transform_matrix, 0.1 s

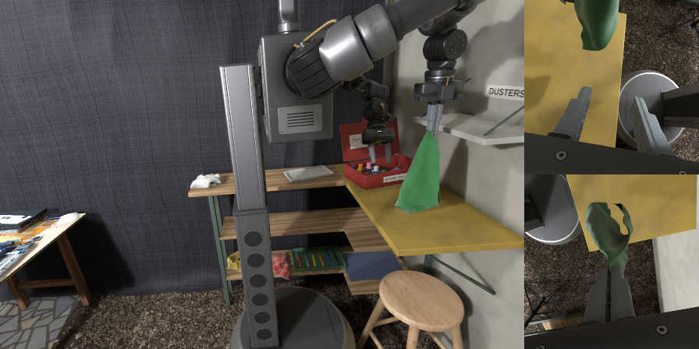R 431 -136 361, 0 0 -100, 100 -3 0, 2. L 384 65 198, -9 -59 -80, -99 13 2, 44. Base. Camera -72 -891 548, 0 93 -36, 100 -4 -8
right matrix: 0.030 1.000 -0.003 0.431 1.000 -0.030 0.003 -0.136 0.002 -0.003 -1.000 0.361; gripper: 0.002
left matrix: -0.088 -0.992 -0.092 0.384 -0.799 0.126 -0.588 0.065 0.595 0.022 -0.803 0.198; gripper: 0.044
base: 0.000 0.000 0.000

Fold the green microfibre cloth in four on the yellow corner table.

right matrix: 0.031 1.000 -0.004 0.430 1.000 -0.031 0.002 -0.145 0.002 -0.004 -1.000 0.361
left matrix: -0.086 -0.991 -0.107 0.392 -0.707 0.136 -0.694 0.058 0.702 0.015 -0.712 0.188; gripper: 0.047
